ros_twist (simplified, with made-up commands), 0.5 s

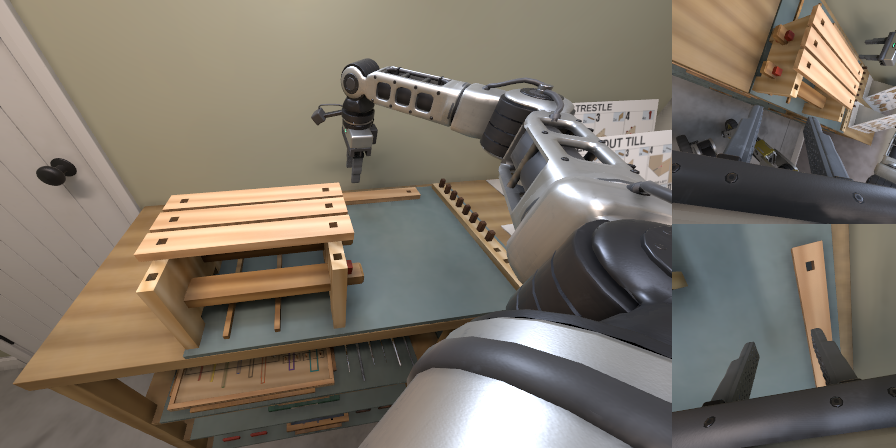R 505 -467 156, 11 -6 -99, 83 -54 12, 56. L 436 162 326, 13 -68 -72, -33 -72 62, 44. Base. Camera 104 -56 460, 57 -51 -64, -66 -75 0

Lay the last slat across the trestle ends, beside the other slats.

right_twist: {linear: {x: 0.036, y: -0.165, z: -0.159}, angular: {x: 0.02, y: 0.02, z: 0.00}}
right_gripper: {position: 0.056}
left_twist: {linear: {x: 0.000, y: 0.000, z: 0.000}, angular: {x: 0.00, y: 0.00, z: 0.00}}
left_gripper: {position: 0.044}
cmd_vel: {linear: {x: 0.000, y: 0.000}, angular: {z: 0.000}}
